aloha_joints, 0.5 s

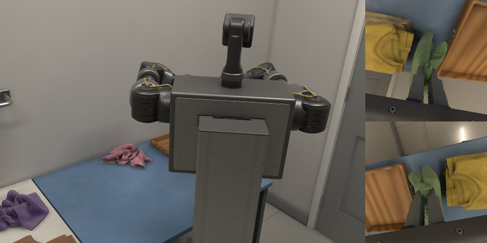R joints 92 -9 -125 46 -58 21 19, 661 -20 970, 11 6 -99, -72 -69 -12, 7. L joints 88 12 -105 88 -63 -17 118, 590 52 969, 30 -13 -95, 70 70 12, 8. Torso joints 840. Base. Camera -991 93 1755, 91 4 -41, 7 -100 4
[1.534, 0.204, -1.829, 1.541, -1.095, -0.288, 2.067, 0.07, 1.612, -0.163, -2.176, 0.807, -1.012, 0.372, 0.340, 0.07, 0.840, 0.000, 0.000, 0.000]

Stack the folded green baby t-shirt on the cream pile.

[1.544, 0.187, -1.815, 1.567, -1.120, -0.296, 2.111, 0.07, 1.639, -0.103, -2.135, 0.923, -1.026, 0.317, 0.369, 0.04, 0.840, 0.000, 0.000, 0.000]
